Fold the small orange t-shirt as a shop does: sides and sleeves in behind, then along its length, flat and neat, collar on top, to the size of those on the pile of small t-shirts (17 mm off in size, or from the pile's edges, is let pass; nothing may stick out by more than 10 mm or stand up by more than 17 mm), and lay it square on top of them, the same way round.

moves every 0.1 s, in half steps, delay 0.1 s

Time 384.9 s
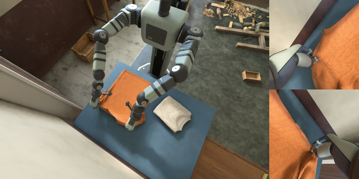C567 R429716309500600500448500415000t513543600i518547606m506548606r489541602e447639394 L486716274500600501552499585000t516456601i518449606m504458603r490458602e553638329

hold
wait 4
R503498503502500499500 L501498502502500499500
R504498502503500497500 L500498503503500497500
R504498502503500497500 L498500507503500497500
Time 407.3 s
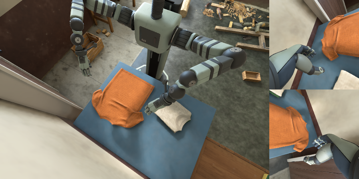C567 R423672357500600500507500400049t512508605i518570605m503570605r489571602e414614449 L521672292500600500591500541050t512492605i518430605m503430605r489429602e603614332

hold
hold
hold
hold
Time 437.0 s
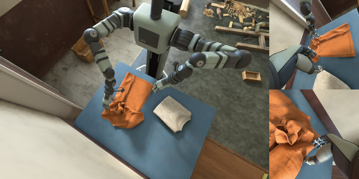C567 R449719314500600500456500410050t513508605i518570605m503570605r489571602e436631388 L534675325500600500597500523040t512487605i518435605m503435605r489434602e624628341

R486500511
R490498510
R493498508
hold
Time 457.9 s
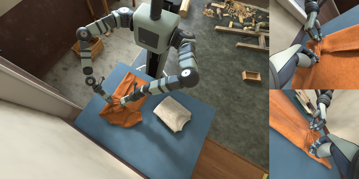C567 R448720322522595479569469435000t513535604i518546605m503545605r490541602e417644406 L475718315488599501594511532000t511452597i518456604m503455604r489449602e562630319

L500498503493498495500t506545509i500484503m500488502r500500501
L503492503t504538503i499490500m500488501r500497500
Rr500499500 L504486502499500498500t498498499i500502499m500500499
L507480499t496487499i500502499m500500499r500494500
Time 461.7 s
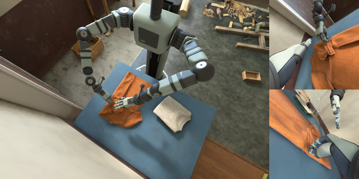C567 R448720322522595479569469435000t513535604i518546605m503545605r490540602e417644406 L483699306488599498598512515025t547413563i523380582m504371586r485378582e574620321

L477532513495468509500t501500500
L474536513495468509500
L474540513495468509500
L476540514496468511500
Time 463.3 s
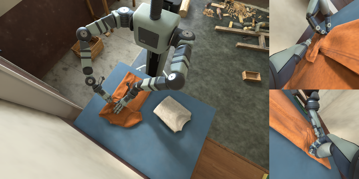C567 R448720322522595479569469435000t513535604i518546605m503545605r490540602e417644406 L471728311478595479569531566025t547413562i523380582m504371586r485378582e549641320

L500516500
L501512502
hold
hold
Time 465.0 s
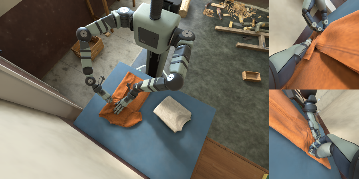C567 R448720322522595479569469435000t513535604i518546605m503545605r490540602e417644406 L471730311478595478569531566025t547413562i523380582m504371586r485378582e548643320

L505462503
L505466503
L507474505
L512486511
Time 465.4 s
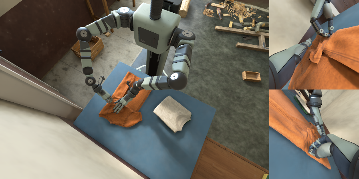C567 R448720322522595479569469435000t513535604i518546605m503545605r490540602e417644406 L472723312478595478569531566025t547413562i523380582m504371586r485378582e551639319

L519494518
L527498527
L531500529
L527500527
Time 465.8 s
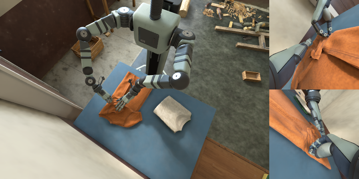C567 R448720322522595479569469435000t513535604i518546605m503545605r490540602e417644406 L476722316478595478569531566025t547413562i523380582m504371586r485378582e553638319

L522500521
L511504514
L505512506
L503520503
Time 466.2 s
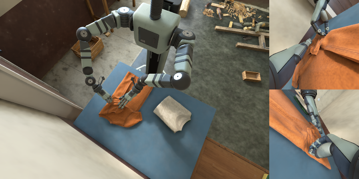C567 R448720322522595479569469435000t513535604i518546605m503545605r490540602e417644406 L479722319478595478569531566025t547413562i523380582m504371586r485378582e554638318

L501526502
L500530503
L501530502
L501524502
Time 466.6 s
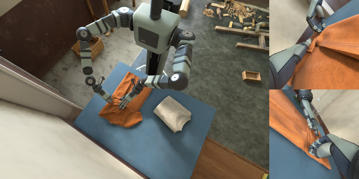C567 R448720322522595479569469435000t513535604i518546605m503545605r490540602e417644406 L479728319478595478569531566025t547413562i523380582m504371586r485378582e552640319

L501516502e496512501
Le502510499
hold
hold
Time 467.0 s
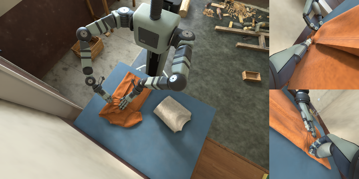C567 R448720322522595479569469435000t513535604i518546605m503545605r490540602e417644406 L479731319478595478569531566025t547413562i523380582m504371586r485378582e551643319

L501500502
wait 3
L503488500
L503474500
L503464500
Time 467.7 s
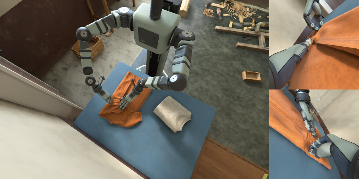C567 R448720322522595479569469435000t513535604i518546605m503545605r490540602e417644406 L480731319478595478569531566025t547413562i523380582m504371586r485378582e552642319

L504458499
L506456498
L507454497500502500500
L512456493502512496500
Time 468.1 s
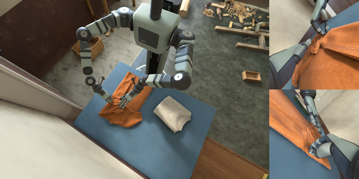C567 R448720322522595479569469435000t513535604i518546605m503545605r490540602e417644406 L480721319478595479569531566025t547413562i523380582m504371586r485378582e555638318

L519456485504524492500
L528456475506532488500
L535454467506532488500e588464504
L543452460504532489500e589470508
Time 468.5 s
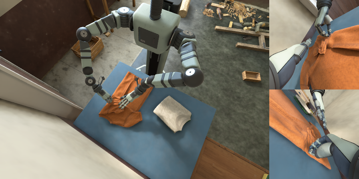C567 R448720322522595479569469435000t513535604i518546605m503545605r490540602e417644406 L485713315481597485581524554025t547413562i523380582m504371586r485378582e566629318

L548452454505532491500e587476512
L551454451505532491500e574480515
L551458451506532488500e559484516
L549460455506532488500
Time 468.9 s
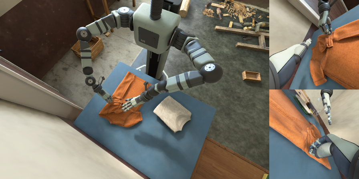C567 R448720322522595479569469435000t513535604i518546605m503545605r490540602e417644406 L495703305485599492592517534025t547413562i523380582m504371586r485378582e584623321

L544464459506532488500
L536470466506532488500
L527476473506530488500
L516484487504520492500
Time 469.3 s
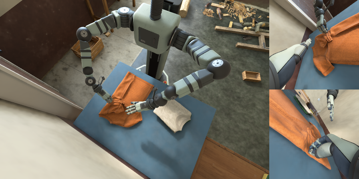C567 R448720322522595479569469435000t513534604i518546605m503545605r490540602e417644406 L503696297492600498599508513025t547413562i523380582m504371586r485378582e590620324

L506494498
hold
hold
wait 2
L498498504
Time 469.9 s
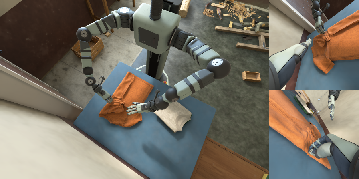C567 R448720322522595479569469435000t513534604i518546605m503545605r490540602e417644406 L505695296495600500600505507025t547413562i523380582m504371586r485378582e590619324

hold
hold
hold
R501492502 L504498502
R501482502 L511494501
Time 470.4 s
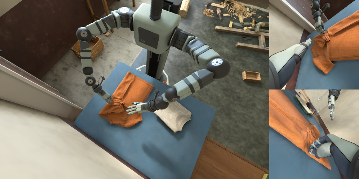C567 R448720322522595479569469435000t513534604i518546605m503545605r490540602e417644406 L504695296495600500600505507025t547413562i523380582m504371586r485378582e589619324

R503470500r500502500 L517492502
R504466502t500498500i500501501m500502500r500506500 L521490501
R504468502t500498500i500502501m500503500r500506499 L521490501
R503476500500502500500r500507500 L521488501
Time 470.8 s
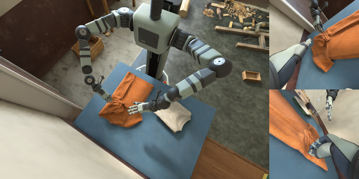C567 R449716321522595479569469435001t513532605i518547605m503546605r490542602e417641407 L507694296495600500600505507025t547413562i523380582m504371586r485378582e592618325

R507484499502514499500i500501500 L521488501
R513490500502530499500 L523490500502498499500
R520492502503538500500e491494518 L526488500500496497500
R525494503501540502500 L527488501500496497500
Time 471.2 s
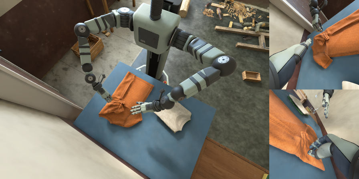C567 R450712321520595477562470428005t512531604i518548606m503548605r490549602e416638409 L512692295495600500600505507025t547413562i523380582m504371586r485378582e596618327

R532494502501538502500 L526486500499496498500
R536494500503538500500 L527486499500496497500
R540496499503538500500 L527486499
R541498500503538500500 L527488501500498497500
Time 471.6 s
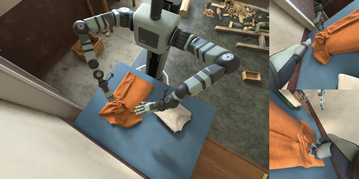C567 R456711321513596475540472413005t512531604i518548606m503548605r490549602e416636411 L517689295497600500599503510025t547413562i523380582m504371586r485378582e600617329

R541498500501538502500 L527488501500496497500
R540496501501540502500 L524486501
R537496501501540502500 L523488500500496497500
R534496501503538500500 L520490499
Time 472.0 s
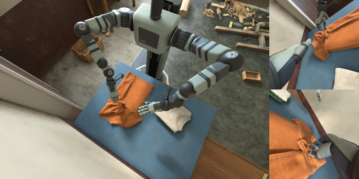C567 R464711321505596474514473405005t512531604i518548606m503548605r490549602e420634405 L523687295498600500599502512025t547413562i523380582m504371586r485378582e604616331

R528498500503538500500 L518492501500496497500
R523496500501536502500e545502448 L514492502499496498500
R514496502501524502500 L507494502
hold
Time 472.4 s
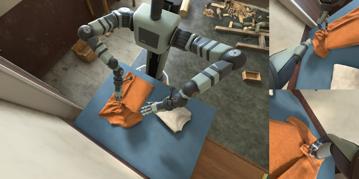C567 R470711320497597475488475404005t512531604i518548606m503548605r490549602e428632395 L526686294500600500599500515025t547413562i523380582m504371586r485378582e607616333

R497500503500502500500
hold
hold
hold
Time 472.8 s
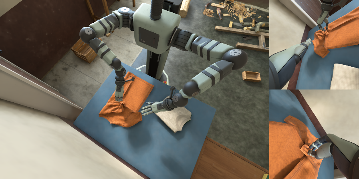C567 R470710320496597475484475404005t512531604i518548606m503548605r490549602e430632393 L527685294500600500599500515025t547413562i523380582m504371586r485378582e607616333

R503498503
hold
hold
hold
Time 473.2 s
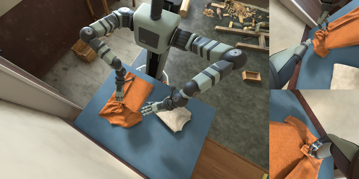C567 R471710320496597475484475404005t512531604i518548606m503548605r490549602e430632393 L527685294500600500599500515025t547413562i523380582m504371586r485378582e607616333

R498504501
R499512498
R499518496
R499520493
R499520493
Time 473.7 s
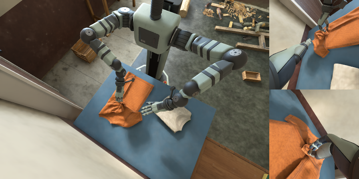C567 R471713319496597476484475404005t512531604i518548606m503548605r490549602e430634392 L527685294500600500599500515025t547413562i523380582m504371586r485378582e607616333

R498522494
R498522494
R499520493
R499518496
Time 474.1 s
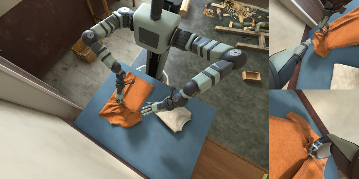C567 R470717317496597476484475404005t512531604i518548606m503548605r490549602e431637391 L527685294500600500599500515025t547413562i523380582m504371586r485378582e607616333

R499514498
hold
R500500500
hold
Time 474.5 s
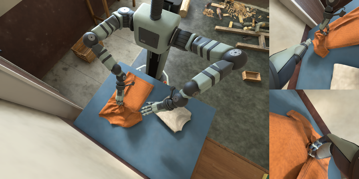C567 R470720316496597475484475404005t512531604i518548606m503548605r490549602e432639390 L527685294500600500599500515025t547413562i523380582m504371586r485378582e607616333

Rt500499500
R500500503
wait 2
R498500501t500497501i500502500m500502500r500502500
R499498498
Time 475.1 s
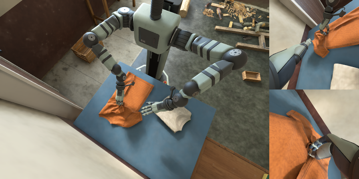C567 R470720316496597476484475404005t512531604i518548606m503548605r490549602e432639390 L527685294500600500599500515025t547413562i523380582m504371586r485378582e607616333

R499498496t501493500i500504500m500504500r500504500
R499500496503500500500t501496500i500501500m500501500r500501500
R499500496504500499500t501493500i500503500m500504500r500503500
R499500496507500499500t500495500i500501500m500502500r500501500
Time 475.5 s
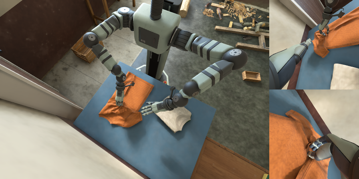C567 R470720315496597477484476404012t513527604i518551605m503551605r490552602e432639389 L527685294500600500599500515025t547413562i523380582m504371586r485378582e607616333

R499500496509500498500t501492500i500505500m500505500r500504500
R499500496509500498500t501495500i500502500m500502500r500502500
R497498497506500498500t501492500i500505500m500504500r500505500
R497498497504500499500t501494500i500503500m500502500r500503500
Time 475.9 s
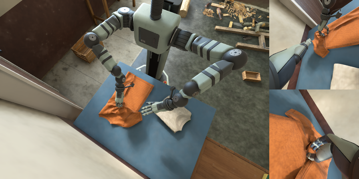C567 R470720314497598483484482403021t513521604i518555605m503555605r490555602e434638388 L527685294500600500599500515025t547413562i523380582m504371586r485378582e607616333

R499500496504500499500t500492500i500506500m500505500r500505500
R499500496504500499500t500495501i500503500m500503500r500503500
R499500496504500499500t500493500i500505500m500505500r500505500
R497500497503500500500t500495500i500503500m500503500r500503500
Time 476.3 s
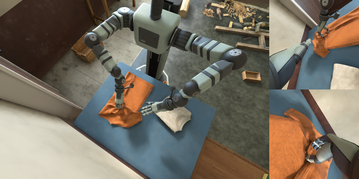C567 R470720313498599486484486402031t513516604i518560605m503559605r490560602e435638387 L527685294500600500599500515025t547413562i523380582m504371586r485378582e607616333

R497500497503500500500t500492500i500505500m500506500r500505500
R497500497t500495500i500502500m500503500r500502500
R497500497503500500500t500492500i500505500m500505500r500505500 L500498503
R499500498t500495500i500502500m500502500r500502500
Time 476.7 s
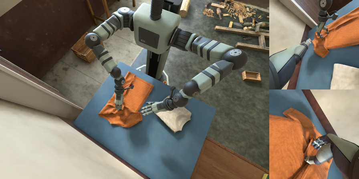C567 R469720311498599488484488402041t513510604i518564605m503564605r490565602e436638387 L527685294500600500599500515025t547413562i523380582m504371586r485378582e607616333

R500498497502500499500t500493500i500505500m500505500r500505500
R499500496502500499500t500496500i500503500m500503500r500503500
R499500496t500493500i500506500m500505500r500505500
R499500498t500496500i500503500m500503500r500503500
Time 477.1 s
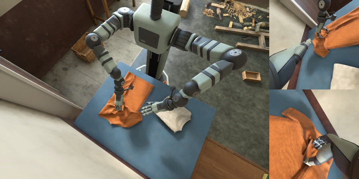C567 R469720310498599490484490402051t513505604i518569605m503569605r490569602e437638386 L527685294500600500599500515025t547413562i523380582m504371586r485378582e607616333

R499498498502500499500t500494500i500505500m500505500r500505500
R497500497t500497500i500503500m500503500r500503500
R499500496t500494500i500506500m500506500r500505500
R499500496500500500500t500497500i500503500m500503500r500503500
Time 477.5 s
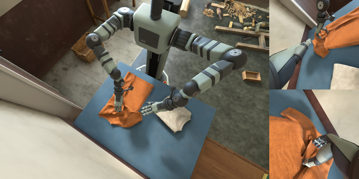C567 R469720309499600491484491402061t513500604i518574606m503573605r489574602e437638386 L527685294500600500599500515025t547413562i523380582m504371586r485378582e607616333

R497498497t500495500i500505500m500505500r500505500
R497500497503500500500t500497500i500503500
R497500497t500495500i500505500m500505500r500505500
R500498497i500503500m500503500
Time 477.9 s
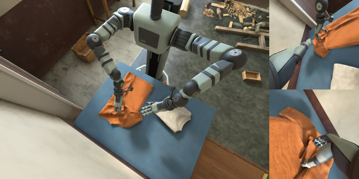C567 R469720308499600493484493402071t513496604i518579606m503579605r489579602e438638385 L527685294500600500599500515025t547413562i523380582m504371586r485378582e607616333

R499498498t499495499i500504500m500505500r500505500
R499500498
hold
Rt500499500
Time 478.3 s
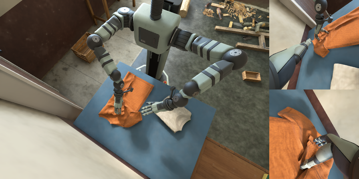C567 R469720307499600493484493402080t512491604i518584606m503584605r489584603e439638384 L527685294500600500599500515025t547413562i523380582m504371586r485378582e607616333

R498498501t500501500
hold
Rt500502500
Rt500502501
Rt500502501
Rt500503501
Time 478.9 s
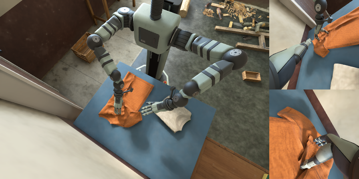C567 R469720307499600493484493402079t512492604i518584606m503584605r489585603e439638384 L527685294500600500599500515025t547413562i523380582m504371586r485378582e607616333

R500494503
R500486503
R500476503t500502500e495496504
R500468503t500501500
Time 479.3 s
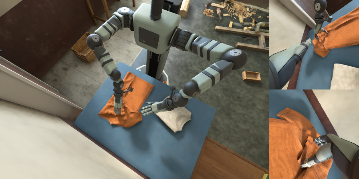C567 R469719307499600493484493402077t513495605i518584606m503584605r489585603e439637384 L527685294500600500599500515025t547413562i523380582m504371586r485378582e607616333

R500464503t500499500
R500460503t500499500
R501460507502496499500t500502500i500498500m500497500r500498500
R500460516503490500500t500510502i500495501r500497500
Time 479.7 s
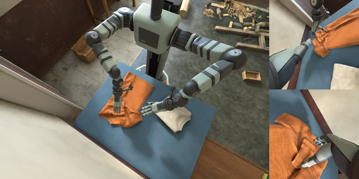C567 R469711307499600493484493402077t513495605i518584606m503584605r489585603e438634386 L527685294500600500599500515025t547413562i523380582m504371586r485378582e607616333

R497458525503486500500t500500499i500500499m500499500r500500499
R497458541503484500500t500501499i500498499m500497500r500498500
R496456555502484499500t500500499i500498499m500495500r500495500
R494454566502484499500t500503500i500495500
